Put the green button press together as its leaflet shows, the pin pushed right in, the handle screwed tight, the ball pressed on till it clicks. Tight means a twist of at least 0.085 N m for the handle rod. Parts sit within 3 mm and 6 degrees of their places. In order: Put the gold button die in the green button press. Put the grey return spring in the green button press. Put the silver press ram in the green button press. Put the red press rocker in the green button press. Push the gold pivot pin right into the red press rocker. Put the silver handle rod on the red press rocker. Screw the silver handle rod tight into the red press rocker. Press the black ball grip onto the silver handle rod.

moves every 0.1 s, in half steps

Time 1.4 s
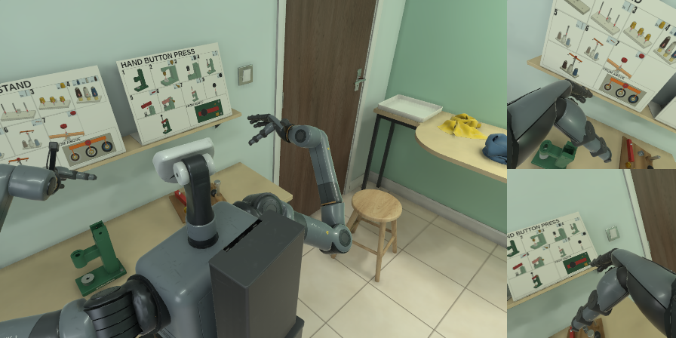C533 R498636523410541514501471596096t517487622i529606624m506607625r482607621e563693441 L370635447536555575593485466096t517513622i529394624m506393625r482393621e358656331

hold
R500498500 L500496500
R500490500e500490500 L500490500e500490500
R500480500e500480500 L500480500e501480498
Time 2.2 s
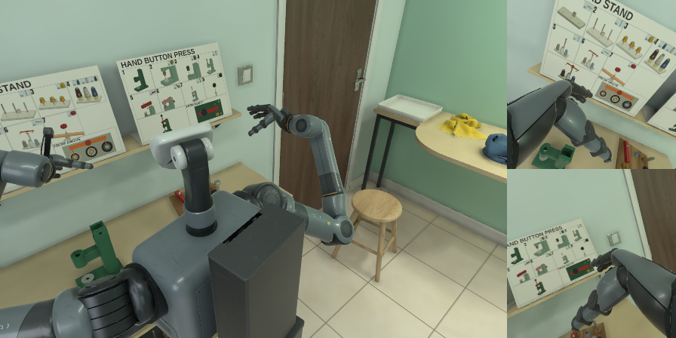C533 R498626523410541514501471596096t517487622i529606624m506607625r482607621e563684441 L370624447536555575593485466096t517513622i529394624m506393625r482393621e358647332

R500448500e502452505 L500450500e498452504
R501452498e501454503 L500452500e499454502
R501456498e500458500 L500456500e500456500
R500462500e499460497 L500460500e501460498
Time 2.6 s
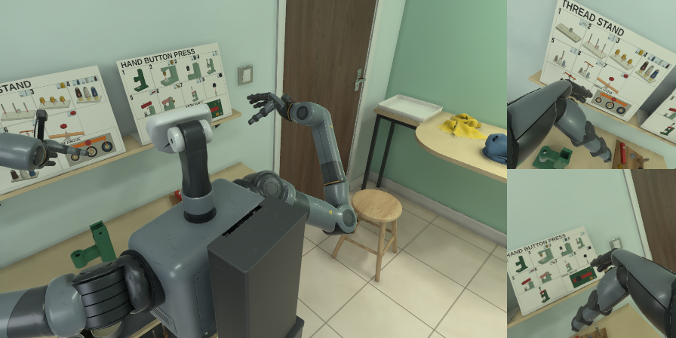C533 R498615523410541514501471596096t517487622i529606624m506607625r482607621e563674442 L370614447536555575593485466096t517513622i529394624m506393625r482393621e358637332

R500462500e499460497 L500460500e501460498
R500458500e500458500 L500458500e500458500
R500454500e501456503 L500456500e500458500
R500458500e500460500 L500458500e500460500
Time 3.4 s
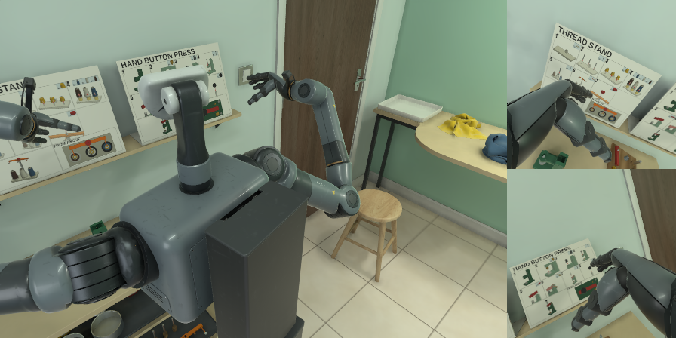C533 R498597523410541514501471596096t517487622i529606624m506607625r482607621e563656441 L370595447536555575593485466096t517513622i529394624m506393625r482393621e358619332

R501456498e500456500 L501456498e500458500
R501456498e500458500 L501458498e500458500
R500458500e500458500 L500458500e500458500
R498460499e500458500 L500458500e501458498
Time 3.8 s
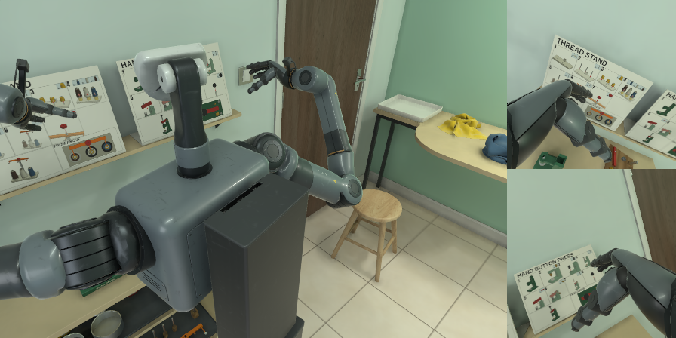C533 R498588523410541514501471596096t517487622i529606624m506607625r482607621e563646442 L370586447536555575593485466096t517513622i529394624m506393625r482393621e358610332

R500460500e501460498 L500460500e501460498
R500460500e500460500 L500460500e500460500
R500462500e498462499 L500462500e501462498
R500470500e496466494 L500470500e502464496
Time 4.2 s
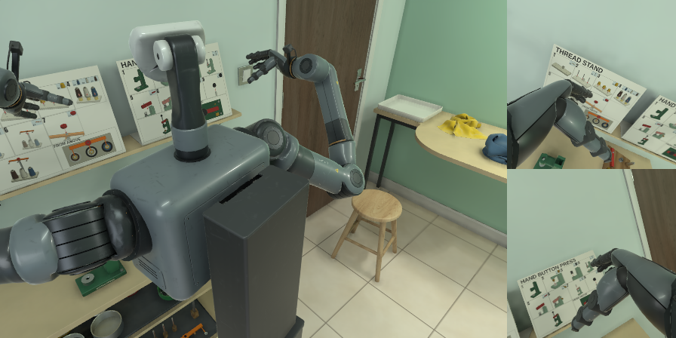C533 R498579523410541514501471596096t517487622i529606623m506607625r482607621e563637441 L370578447536555575593485466096t517513622i529394624m506393625r482393621e358601332

R500480500e496476494 L500482500e502476495
L498492499
hold
R500498500
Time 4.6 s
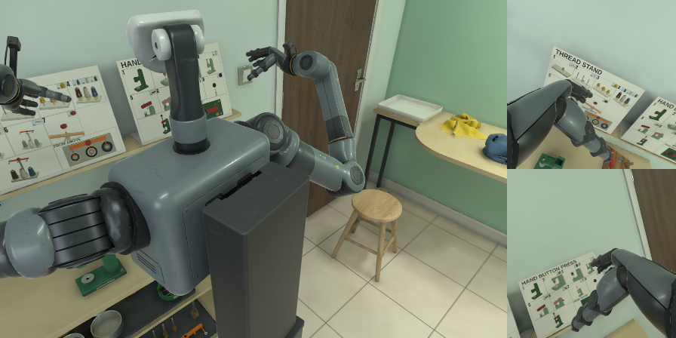C533 R498578523410541514501471596096t517487622i529606624m506607625r482607621e563635440 L370576447536555575593485466096t517513622i529394624m506393625r482393621e358598331

hold
hold
hold
B500500498
B500500493
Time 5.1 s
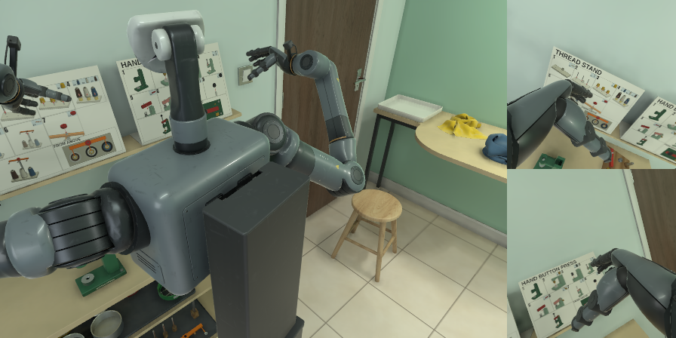C533 R499578522410541514501471596096t517487622i529606624m506607625r482607621e563634440 L370576447536555575593485466096t517513622i529394624m506393625r482393621e358598332

B500500486
L502498501 B500500479
B500500472
R504500502 B500500466
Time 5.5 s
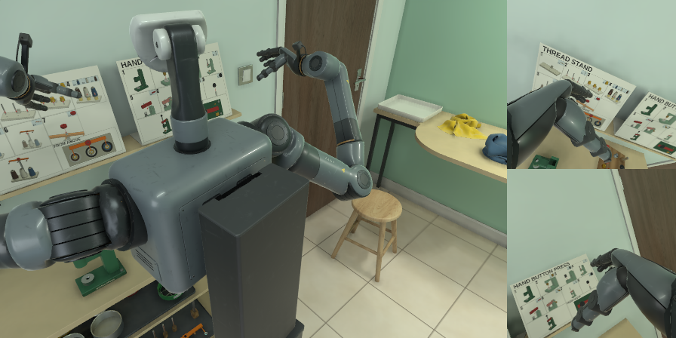C533 R508578521411541520508471595096t517487622i529606624m506607625r482607621e566634436 L375576454541555572590485459096t517513622i529394624m506393625r482393621e356598339

L502500501 B500500461
L502500501 B500500456
B500500450
R501500498 B500500445
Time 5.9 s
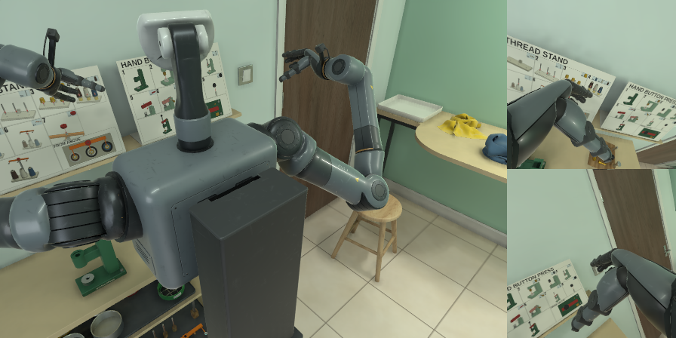C533 R529578516415541532521471593096t517487622i529606624m506607625r482607621e574634424 L387576469551555566584485447096t517513622i529394624m506393625r482393621e352598356

B500500440
L502500501 B500500436
R503498499 B500500432
B500500428
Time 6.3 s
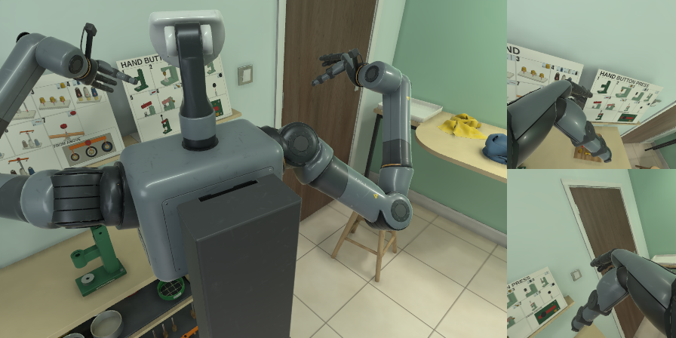C533 R556577503423541548539471587096t517487622i529606624m506607625r482607621e581635405 L408576485563555555572485432096t517513622i529394624m506393625r482393621e351598380

B500500424
B500500421
B500500419
R501500498 B500500416
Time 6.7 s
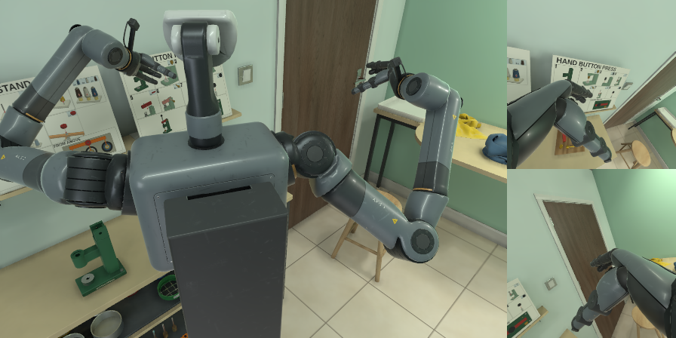C533 R584577482436541565558471576096t517487622i529606623m506607625r482607621e586634381 L436576499574555538554485417096t517513622i529394624m506393625r482393621e356598411

B500500415
L501498498 B500500414
B500500414
B500500414
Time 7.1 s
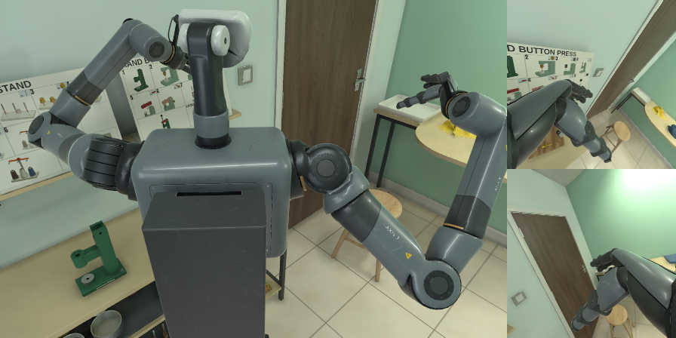C533 R608578452455541579576471558096t517487622i529606623m506607625r482607621e584635354 L469576507581555518531485406096t517513622i529394624m506393625r482393621e369598441

L500500500 B500500414
B500500416
B500500417
B500500419
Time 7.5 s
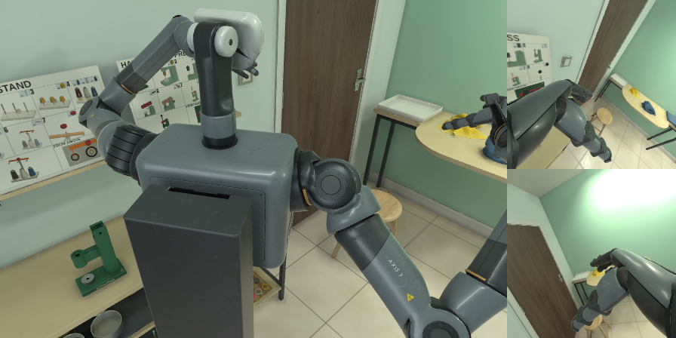C533 R623578418476541588588471537096t517487622i529606623m506607625r482607621e575635329 L503576505583555497506485401096t517513622i529394624m506393625r482393621e389598467

B500500422
B500500426
B500500429
B500500432
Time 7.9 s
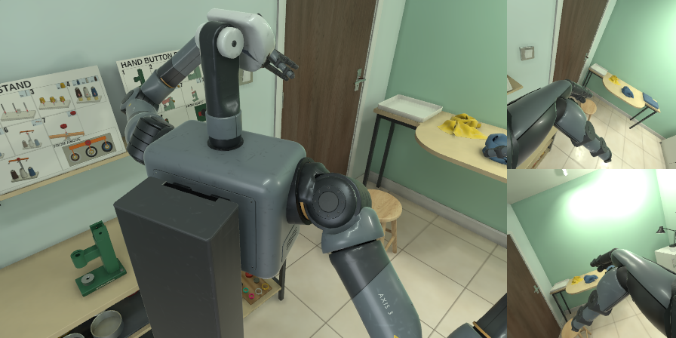C533 R629578385496541591594471517096t517487622i529606623m506607625r482607621e562635309 L531576497581555478484485402096t517513622i529394624m506393625r482393621e413598486

R499500502 B500500437
B500500442
L497500501 B500500447
B500500452
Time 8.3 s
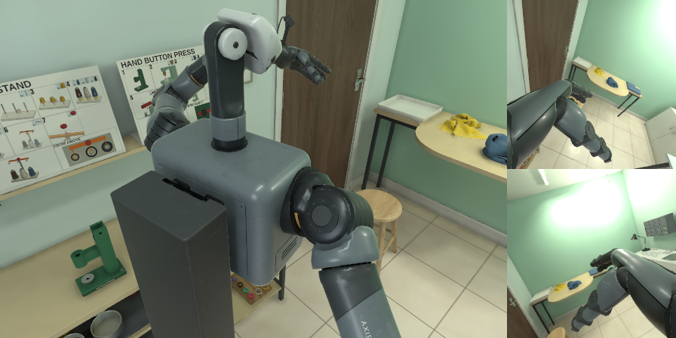C533 R629578360512541590596471501096t517487622i529606623m506607625r482607621e549635295 L551576487576555465468485407096t517513622i529394624m506393625r482393621e433598496

B500500457
B500500463
R499500502 B500500470
B500500476
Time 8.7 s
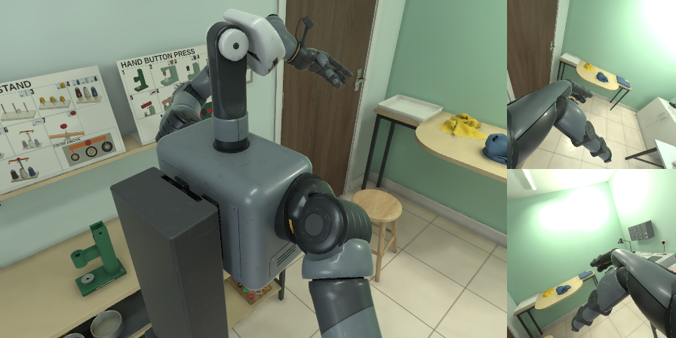C533 R626578344521541589595471491096t517487622i529606624m506607625r482607621e539635288 L563576479572555457458485411096t517513622i529394624m506393625r482393621e448598501

B500500482
R501498503 L497500503 B500500488
hold
hold
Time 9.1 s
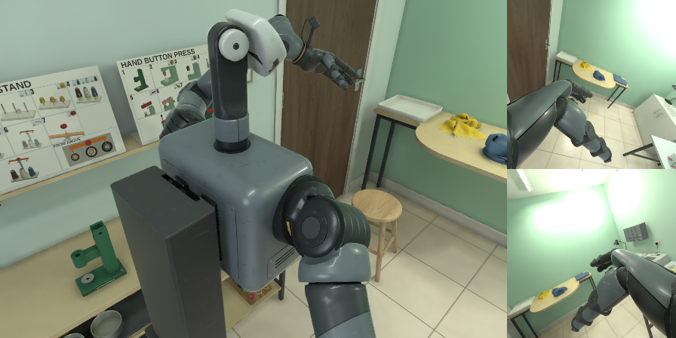C533 R625577340524541588595471488096t517487622i529606623m506607625r482607621e536634286 L565576476570555455455485412096t517513622i529394624m506393625r482393621e452598502

hold
B502500500
B508500498
B519500496
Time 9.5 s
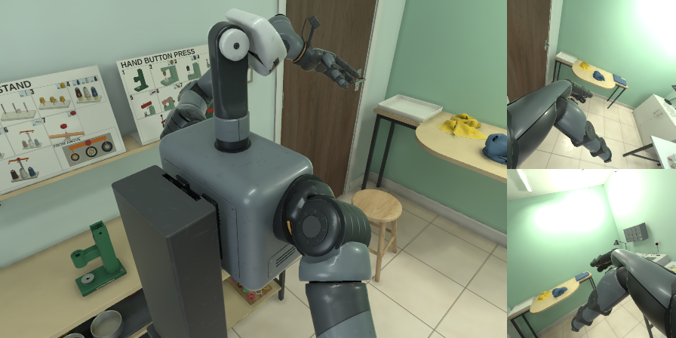C533 R626577340525541588595470487096t517487622i529606624m506607625r482607621e537634287 L566575477570555455455486412096t517513622i529394624m506393625r482393621e453598503

B530500495
B540500493
B549500491
B556499490
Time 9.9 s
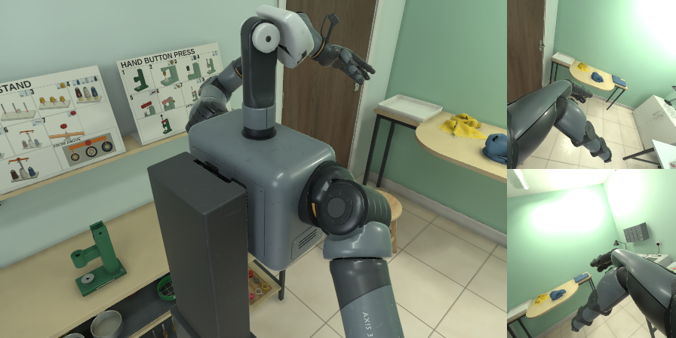C533 R639577351526541587594471485096t517487622i529606624m506607625r482607621e547634297 L583576489569555454453485413096t517513622i529394624m506393625r482393621e468598515

B561499489
B565499489
B567499490
B565499490
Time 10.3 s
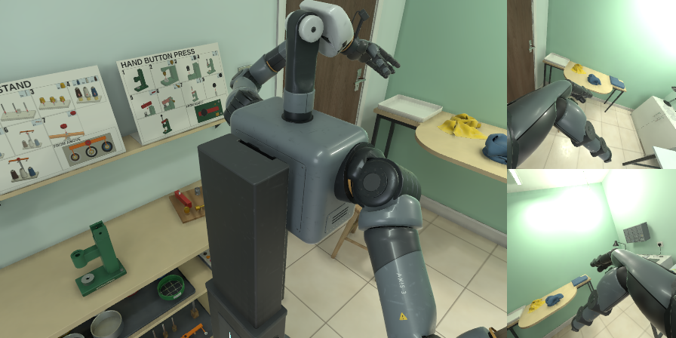C533 R659577365529541586594471482096t517487622i529606623m506607625r482607621e565634314 L607576505568555451450485415096t517513622i529394624m506393625r482393621e492598534

B564499490
B560499490
B553500491
B545500493
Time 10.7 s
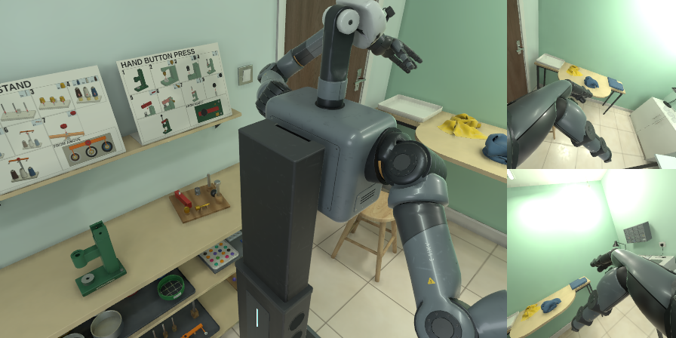C533 R678578378532541585593471480096t517487622i529606623m506607625r482607621e581634329 L630576519566555449448485416096t517513622i529394624m506393625r482393621e516598552

B535500495
B525500495
B514500498
B504500500
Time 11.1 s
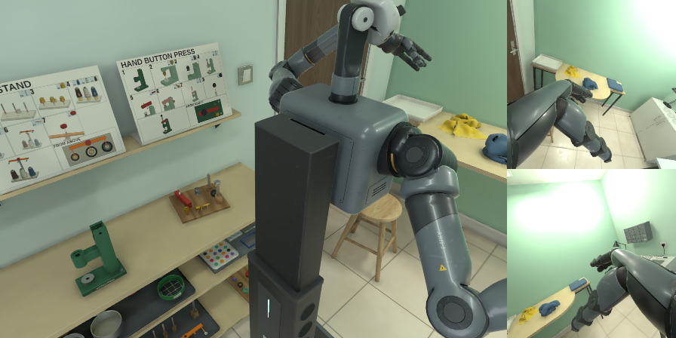C533 R684578382533542585593471479096t517487622i529606623m506607625r482607621e589634336 L638576524565555448447485417096t517513622i529394623m506393625r482393621e527598559

B500500506
B499500514
B499500523
L502502505 B500500531
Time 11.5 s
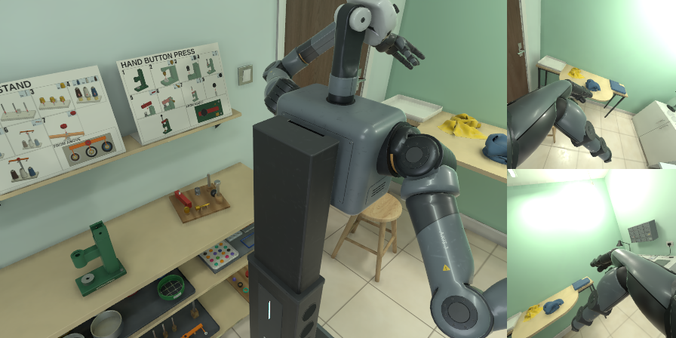C533 R685577387529541587594471483096t517487622i529606623m506607625r482607621e592634338 L632576527568555452451486414096t517513622i529394623m506393625r482393621e522598559

R503500508 B500500538
B500500544
L496500500 B500500550
B500500556
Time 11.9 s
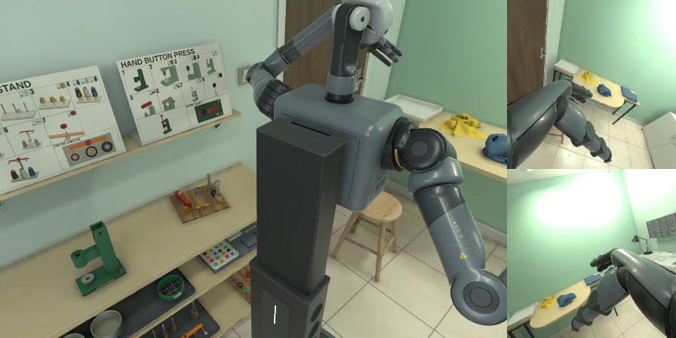C533 R690577409516541590596471496096t517487622i529606623m506607625r482607621e604634345 L618576539574555461463485408096t517513622i529394623m506393625r482393621e506598555

B500500561
L499500502 B500500567
R501500503 B500500571
B500500575
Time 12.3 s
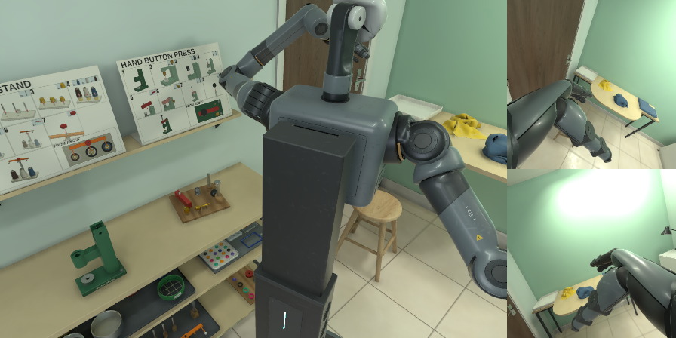C533 R692578439498541591594471516096t517487622i529606623m506607625r482607621e620634359 L594576552580555477482485403096t517513622i529394623m506393625r482393621e481598545

R497500501 B500500578
B500500582
B500500584
B500500584
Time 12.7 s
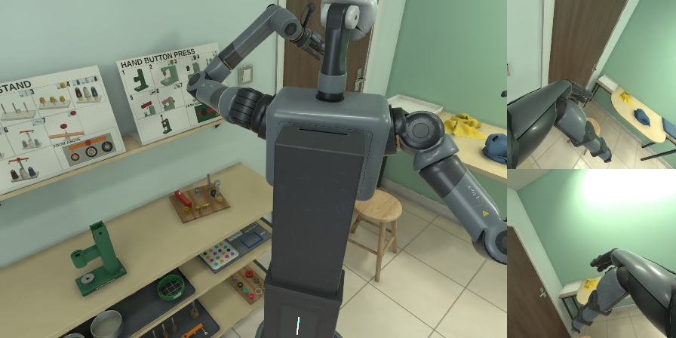C533 R685578475476541588588471538096t517487622i529606623m506607625r482607621e635634379 L563576561583555498507485401096t517513622i529394623m506393625r482393621e456598527

B500500584
B500500584
B500500584
B500500582
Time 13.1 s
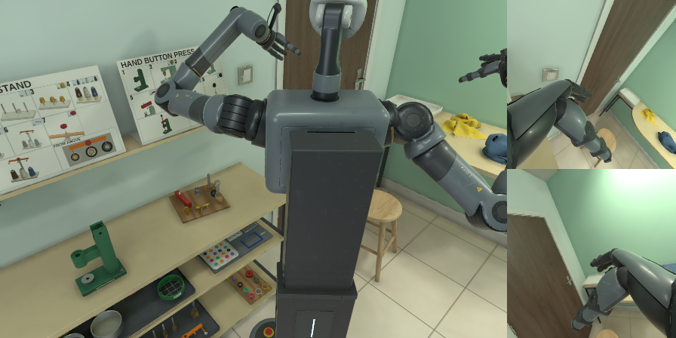C533 R669578509454541579575471559096t517487622i529606623m506607625r482607621e645634404 L529576562581555518531485406096t517513622i529394623m506393625r482393621e434598502

B500500579
B500500575
B500500571
B500500567
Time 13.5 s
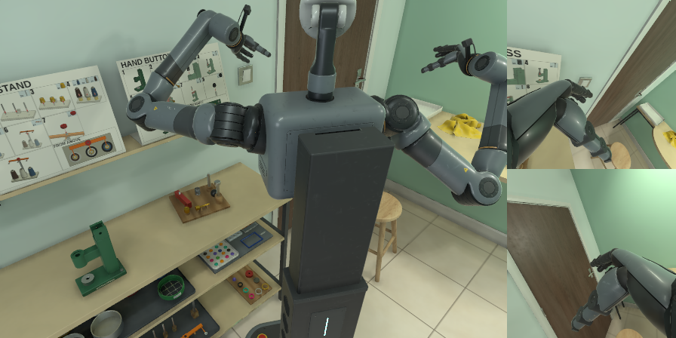C533 R648578535438541567560471574096t517487622i529606623m506607625r482607621e648634428 L501576556575555536551485415096t517513622i529394623m506393625r482393621e421598476

B500500562
B500500556
B500500549
R503500499 B500500543
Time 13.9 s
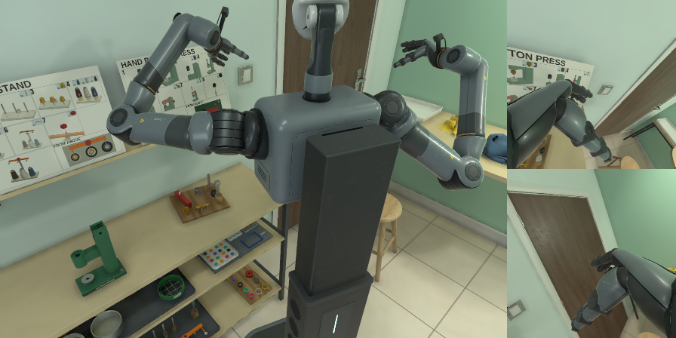C533 R629577551428541556547471583096t517487622i529606624m506607625r482607621e647634446 L480576547568555548564485425096t517513622i529394623m506393625r482393621e415598454

L502498501 B500500537
B500500529
R503500499 L502500501 B500500521
B500500513
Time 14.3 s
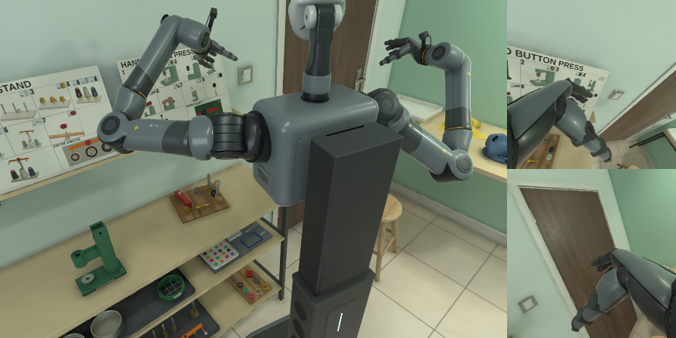C533 R620577558424541550541471587096t517487622i529606623m506607625r482607621e645634456 L471576542564555553570485430096t517513622i529394623m506393625r482393621e413598442

R503500499 L504500502 B500500506
hold
hold
hold
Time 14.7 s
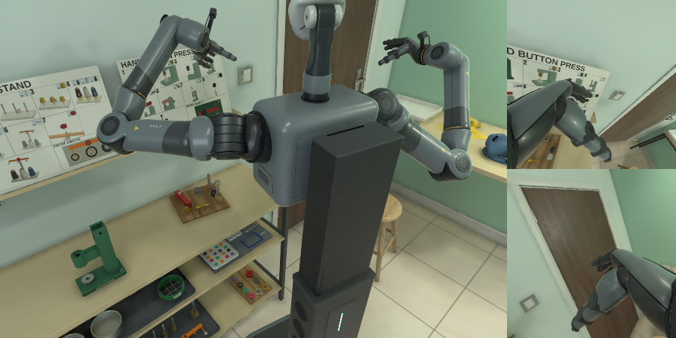C533 R619578558423541549540471587096t517487622i529606623m506607625r482607621e644634457 L471576541564555554571485431096t517513622i529394623m506393625r482393621e413598441

hold
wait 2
Lm500513500r500505501
Lm500539491r502527499
Li500501500m500557469r505559479
